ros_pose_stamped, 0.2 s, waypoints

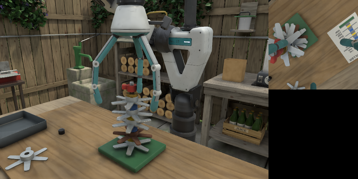R 559 182 216, 1 -1 -100, 89 45 0, 132, tips 0 -70 200, 64 37 200, -64 37 200. Base. Camera 872 512 376, -67 -68 -29, -71 70 -1
pose: {position: {x: 0.5590, y: 0.1815, z: 0.2164}, orientation: {x: 0.524, y: 0.851, z: -0.001, w: 0.006}}
gripper: {position: 0.1323}
thumb: {thumb_x: 0.0000, thumb_y: -0.0701, thumb_z: 0.1999}
index: {index_x: 0.0638, index_y: 0.0372, index_z: 0.1998}
middle: {middle_x: -0.0637, middle_y: 0.0371, middle_z: 0.1995}
base: {forward: 0.0000, left: 0.0000, turn_left: 0.000}

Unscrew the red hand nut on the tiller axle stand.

pose: {position: {x: 0.5415, y: 0.1496, z: 0.2164}, orientation: {x: 0.568, y: 0.823, z: -0.001, w: 0.002}}
gripper: {position: 0.1344}
thumb: {thumb_x: 0.0000, thumb_y: -0.0724, thumb_z: 0.1995}
index: {index_x: 0.0641, index_y: 0.0374, index_z: 0.1997}
middle: {middle_x: -0.0640, middle_y: 0.0373, middle_z: 0.1995}
base: {forward: 0.0002, left: -0.0002, turn_left: 0.000}
